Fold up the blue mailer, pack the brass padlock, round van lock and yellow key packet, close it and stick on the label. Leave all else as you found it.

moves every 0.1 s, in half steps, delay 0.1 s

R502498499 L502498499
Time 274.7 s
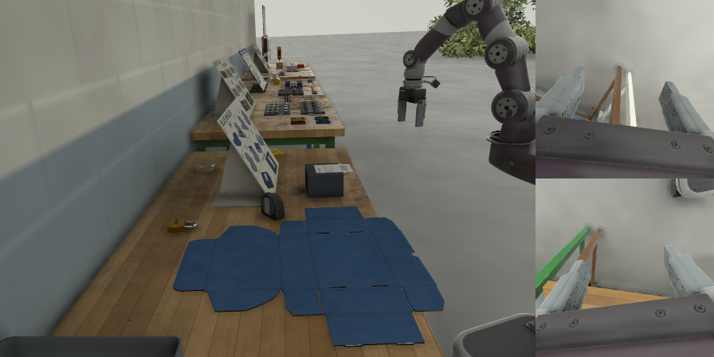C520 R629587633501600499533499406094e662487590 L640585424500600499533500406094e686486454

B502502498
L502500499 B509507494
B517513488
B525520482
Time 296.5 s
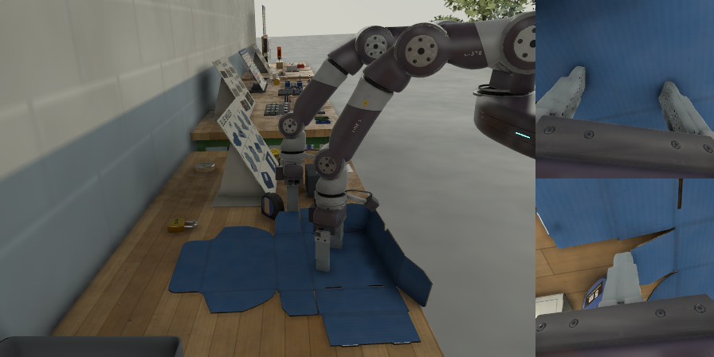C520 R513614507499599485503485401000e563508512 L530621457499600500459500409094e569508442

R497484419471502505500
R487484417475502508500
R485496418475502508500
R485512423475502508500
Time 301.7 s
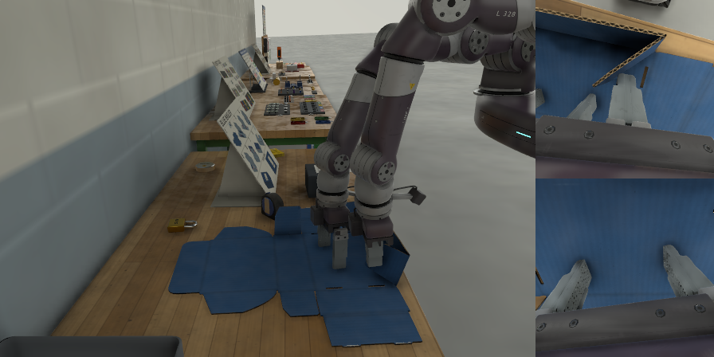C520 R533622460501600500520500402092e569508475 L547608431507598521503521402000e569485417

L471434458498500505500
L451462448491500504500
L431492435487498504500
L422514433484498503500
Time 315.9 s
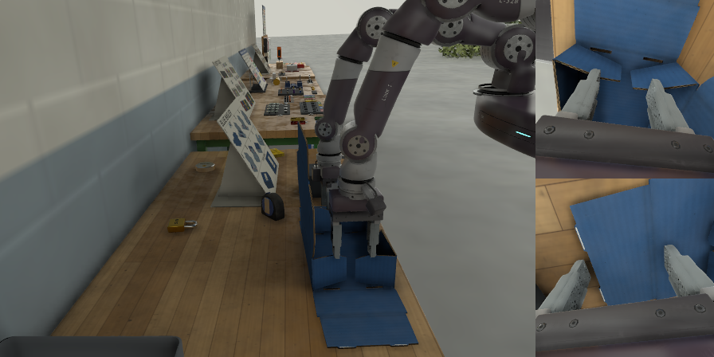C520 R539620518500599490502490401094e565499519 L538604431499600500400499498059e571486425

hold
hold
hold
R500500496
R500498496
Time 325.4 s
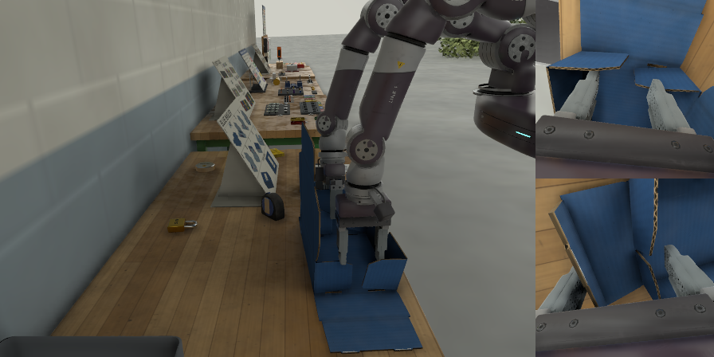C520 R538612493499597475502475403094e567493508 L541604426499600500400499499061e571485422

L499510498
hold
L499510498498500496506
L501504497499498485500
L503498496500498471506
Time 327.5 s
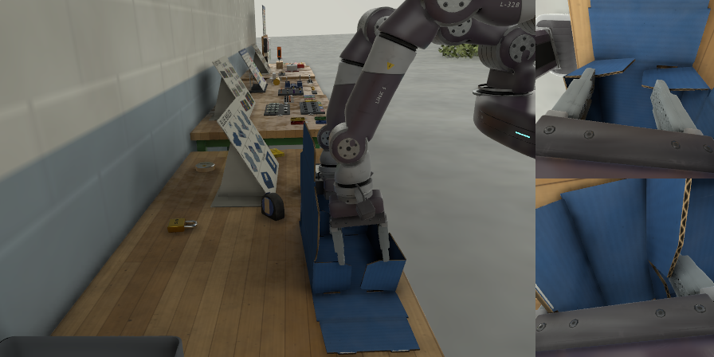C520 R538621494500599486501486401094e565499504 L541603424513599498402513515072e570487421

L495510504500488509495
L495512504502486508500
L495512504502486508496
L495514503502488508500
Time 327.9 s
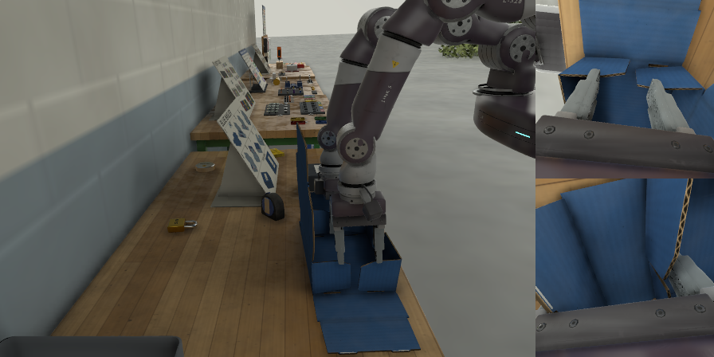C520 R538621494499599486501486401094e565499504 L539604425504600499400504506055e571486422

L496514502501488506500
L496514502
L497514499500496500500
hold
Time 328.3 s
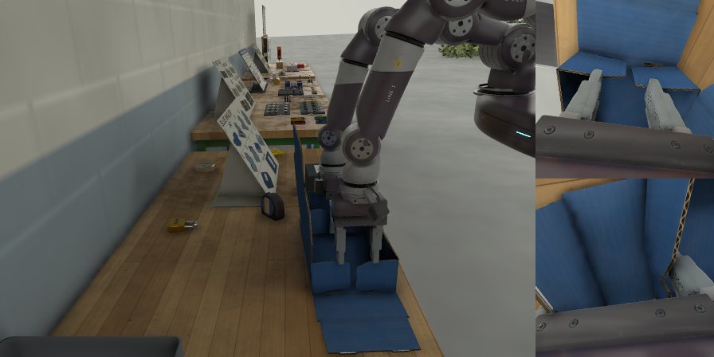C520 R538621494499599486502486401094e565499504 L539604426500600500400500500055e571485422

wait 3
R500500500
hold
R500500500
hold
hold
R501500497502500499500 L500514500
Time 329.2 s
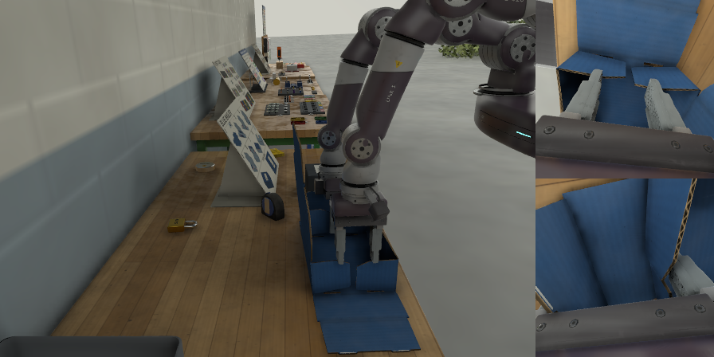C520 R538621495499599486502486401094e565499504 L539604426500600500400500500055e571485422

R503502492504500500500
R502502490504500500500 L498514501
R504500489 L499514503
R503494492498500501500
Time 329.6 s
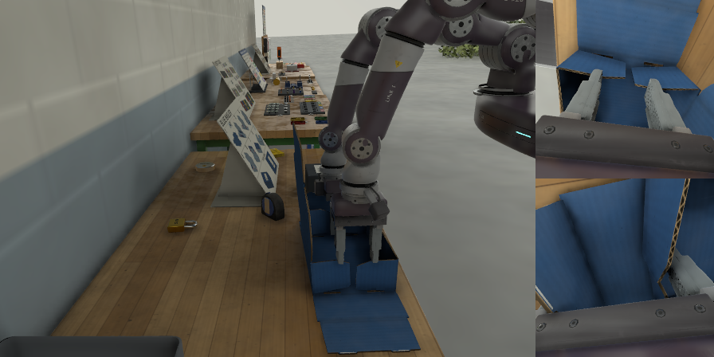C520 R539621493500599488502488401094e565499502 L538604426500600500400500500055e571485422

R502486495491500500500
R501476493483500501500
R501470493479500503500 L501512497
R500466491481500502500
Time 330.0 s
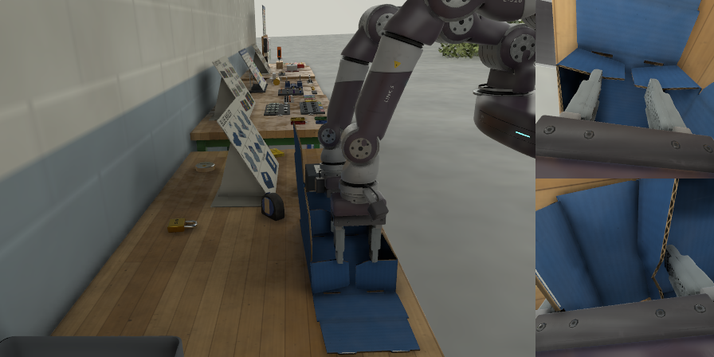C520 R539617492499598480502480402094e566496505 L538604427500600499400500500056e571486422

R500462487483500501500
R499460480486502502500
R500460473488502503500
R501458464485502505500
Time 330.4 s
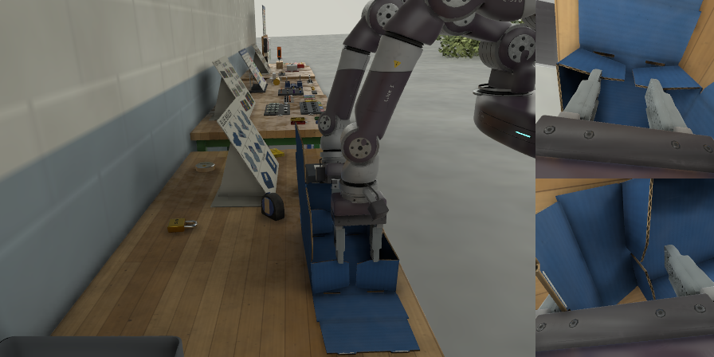C520 R539610490498595469502469405094e568492508 L539604426501600499400501500057e571486422

R502458457476500505500
R504460452459500502500
R502464453447500501500
R499480470463500502500
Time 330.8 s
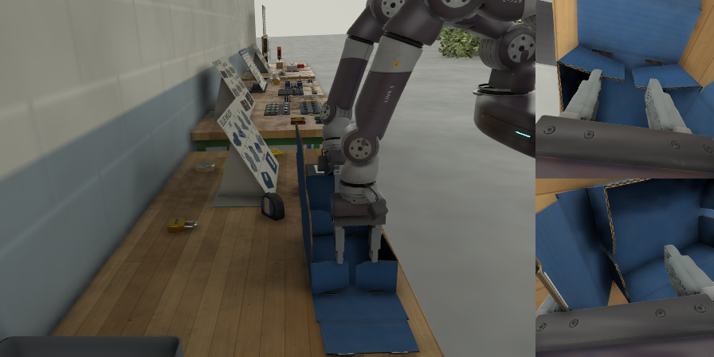C520 R539600481496585447501447415094e570489511 L538604426500600499400500500056e571486422

R500494487
hold
hold
hold
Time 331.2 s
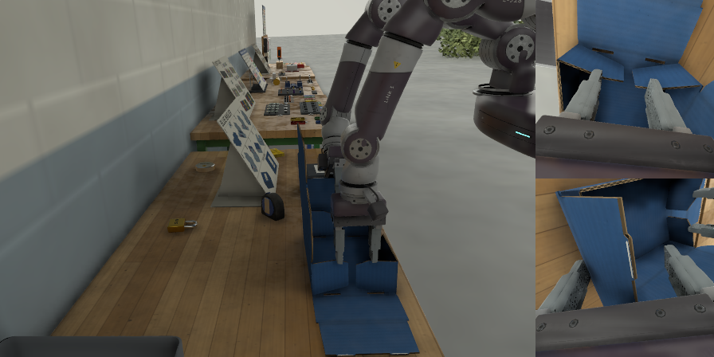C520 R539598479496579438502438421094e570490512 L538604426500600500400500500055e571486422

hold
hold
hold
R504504513498502501500
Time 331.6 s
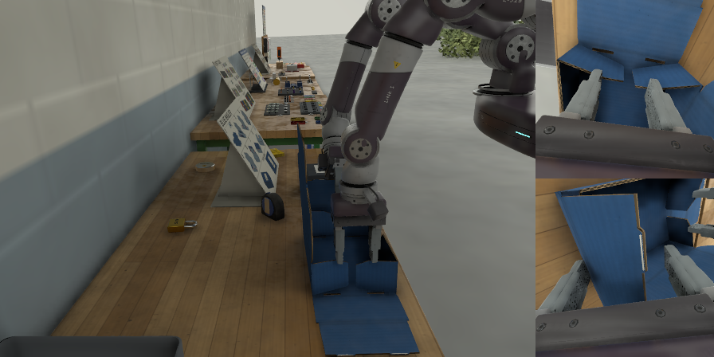C520 R539598479496578438502438422094e570490512 L538604426500600500400500500055e571486422

R506510531500504500500
R505514538
R503516539501500497500
R503520539 L502512495
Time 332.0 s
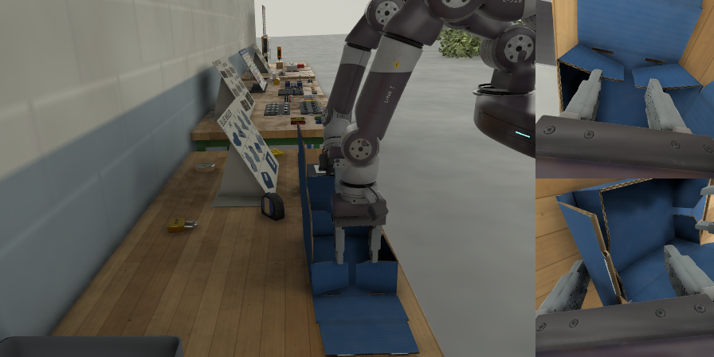C520 R540601485495578438500438422094e570493518 L538604426500600500400500500055e571486422

R501522539501498497500 L501512493
R501518539503498496500 L500512491
R501510539503498496500 L502512490
R498486538505498497500 L502512490
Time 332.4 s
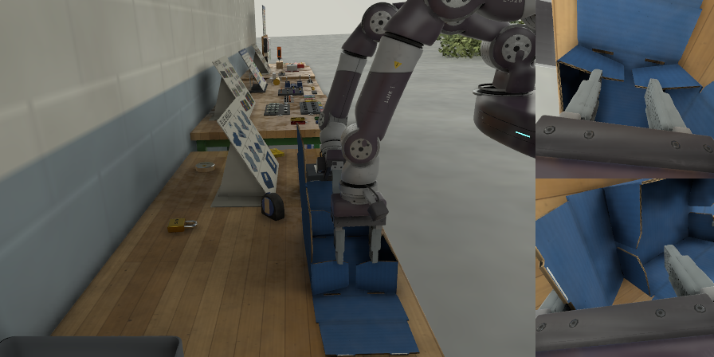C520 R540605493497578438500438422094e569496523 L538604426500600500400500500055e571486422

R500464538512498497500 L502512490
R502458532532500498500 L502512490
R500464529550500498500 L502512490
R500476513538500500500 L500514491
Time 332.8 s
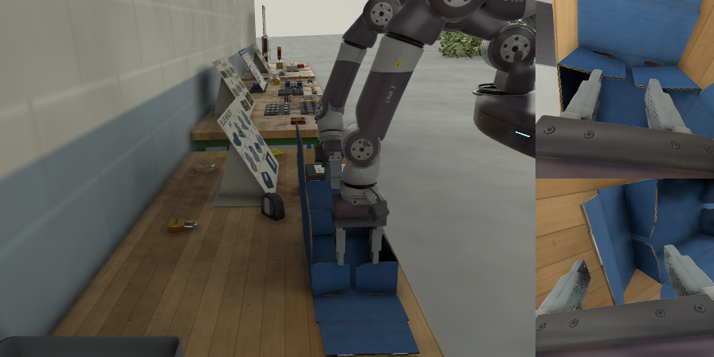C520 R540600503499585448500448415094e572489525 L538604425500600500400500500055e571485421

R498490501
hold
hold
hold
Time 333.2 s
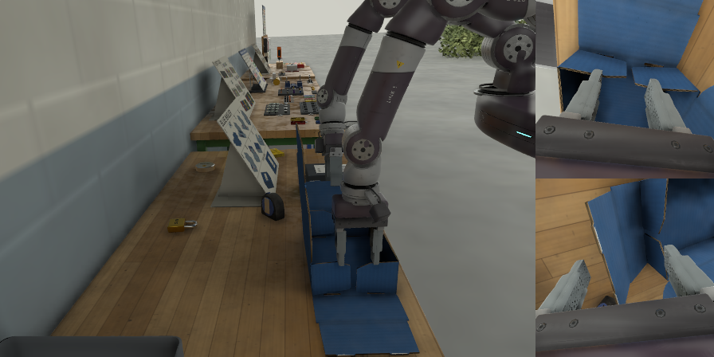C520 R540597505499593462500462407094e573482520 L539604424500600500400500500055e571485421

hold
hold
R498498496
hold
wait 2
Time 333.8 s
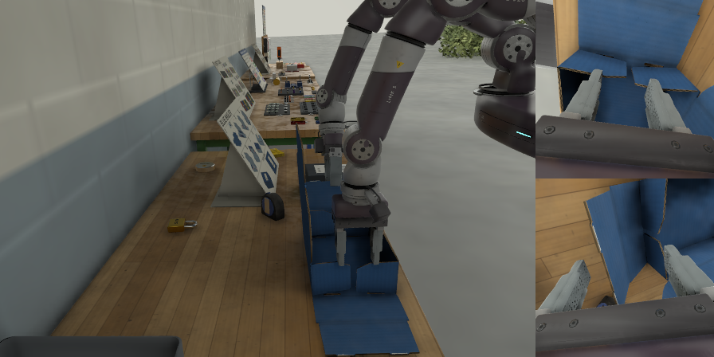C520 R540597504499593462500462407094e573482520 L539604424500600499400500500055e571485421

R499492480506500499500
R498484463512500501500
R500480453513500500500
R499478452513500498500
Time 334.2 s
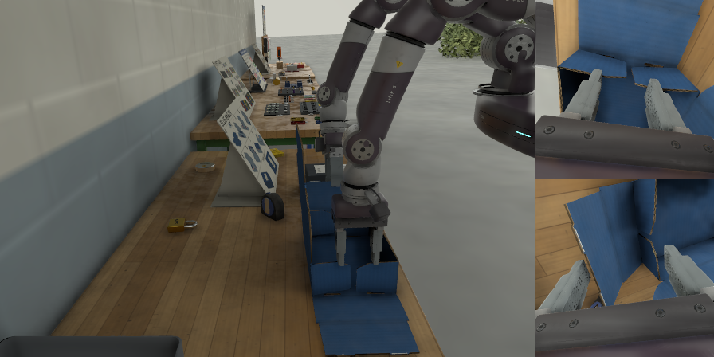C520 R540594498499595469500469405094e574478513 L539604424500600499400500500055e571485421

R498478450509500500500
R500482449506500499500
R500490449506498499500
R500502449506498499500
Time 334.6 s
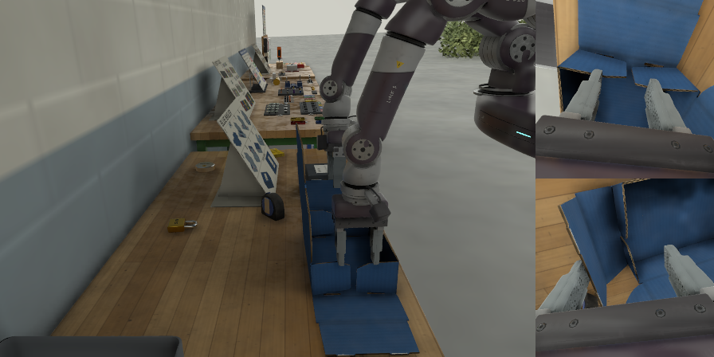C520 R540590488499597476500476403094e575474503 L539604424500600500400500500055e571485421

R501522460506500499500
R499538474507500501500
R499548489507500501500
R500554500506500499500
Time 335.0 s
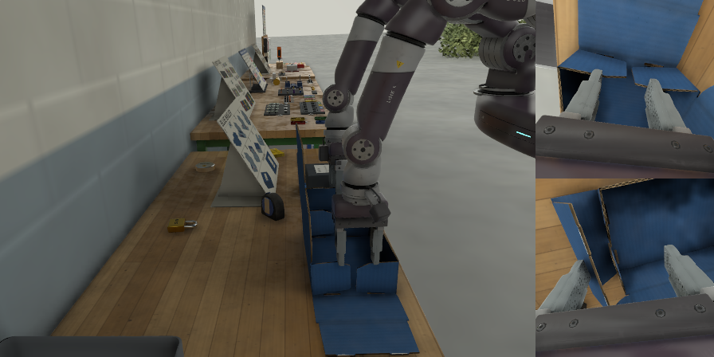C520 R540596482500598481500481402094e574478498 L539604424500600500400500500055e571485421

R499556503504500500500
R500556500505500502500
R499554498507500501500
R500552496507500501500
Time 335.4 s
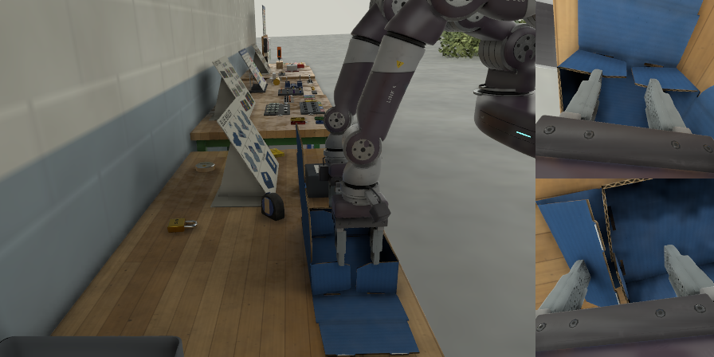C520 R540610482500599487501487401094e569490495 L539604424500600500400500500055e571485421

R499542494504502500500
R499524494503502501500
R500490500498500501500
R501460506494500501500
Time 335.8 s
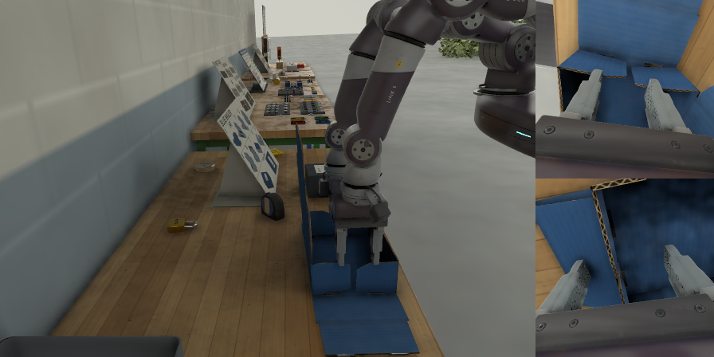C520 R540615482499599489500489401094e568494493 L538604424500600500400500500055e571485421

R499444507491500500500
R500444509491500500500
R499452516489500501500
R499464525487500500500
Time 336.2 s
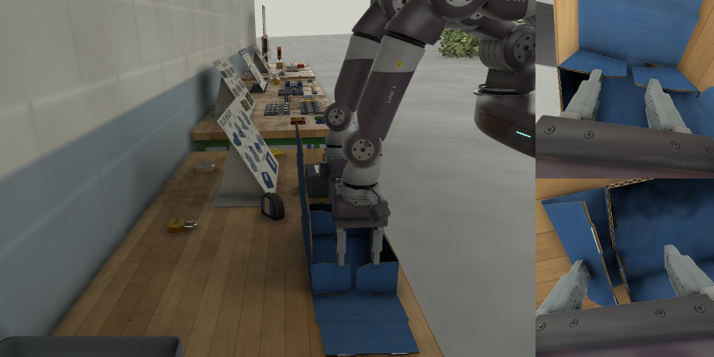C520 R540604484499599483500483401094e570486497 L539604424500600500400500500055e571485421

R501494530485500501500
R499522531484500503500e491522546
R500536522486500502500e487534537
R498536510487500502500e488536526
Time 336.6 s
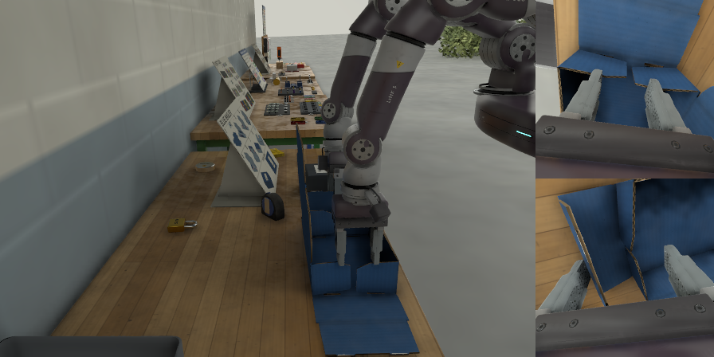C520 R540605490497596471500471404094e571486506 L539604424500600500400500500055e571485421

R501522502
hold
hold
hold
R500502504497500499500
